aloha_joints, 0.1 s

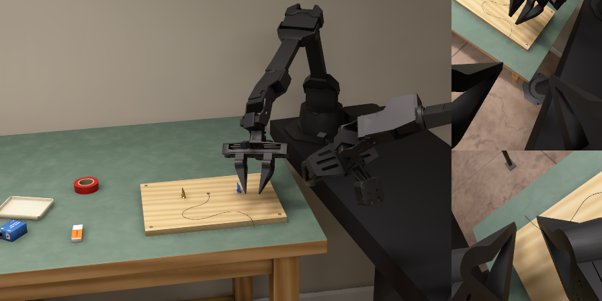R joints 51 28 84 22 29 155, 415 19 81, 27 61 -75, 88 -47 -7, 30. L joints 35 -13 122 39 45 118, 317 183 168, 16 -65 -74, -96 -26 2, 66. Camera 833 1471 836, -22 -89 -40, -97 25 -3
[0.602, -0.236, 2.132, 0.687, 0.777, 2.062, 1.00, 0.882, 0.494, 1.463, 0.379, 0.509, 2.697, 0.45]

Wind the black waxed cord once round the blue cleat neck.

[0.602, -0.236, 2.132, 0.687, 0.777, 2.062, 1.00, 0.882, 0.508, 1.462, 0.387, 0.494, 2.672, 0.39]
